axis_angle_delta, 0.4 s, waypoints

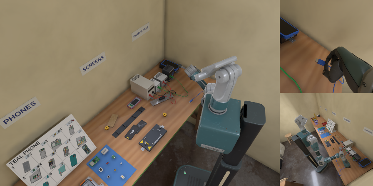R 226 -652 77, 3 -13 -99, -32 -94 11, 0, tips 17 37 106, 20 52 108, 6 44 68, -10 41 61, -22 40 55. Base. Camera 125 632 1226, 29 -63 -72, -93 -35 -7

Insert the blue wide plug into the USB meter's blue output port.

position: 6.2 0.0 -4.0; rotation: 0.03 0.10 -0.99 10.0; thumb: 0.1 0.4 -0.2; index: 0.1 -0.4 -0.2; middle: 0.0 0.0 -0.2; ring: 0.0 0.1 -0.2; little: 0.0 0.1 -0.1
base: 0.0 0.0 0.0
